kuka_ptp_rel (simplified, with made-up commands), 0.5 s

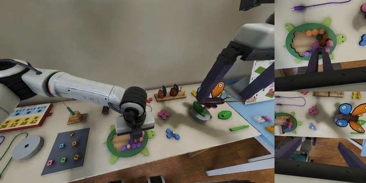R joints 144 63 -106 120 -53 105 -121, 310 -270 311, 0 0 -100, 0 -100 0, 128. L joints 92 11 -99 115 -91 82 111, 302 -11 61, -1 1 -100, 12 -99 -1, 13. Torso joints 291. Base. Camera 152 -7 503, 71 -6 -70, -8 -100 0

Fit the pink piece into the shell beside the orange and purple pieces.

R: PTP_REL {A1 0.17, A2 -0.20, A3 0.13, A4 -0.46, A5 0.24, A6 0.32, A7 -0.12}
L: PTP_REL {A1 -0.28, A2 -0.59, A3 -1.62, A4 -0.42, A5 -0.98, A6 -1.37, A7 0.15}
L: GRIP(0.2)
SET_torso({t1 -2.9})
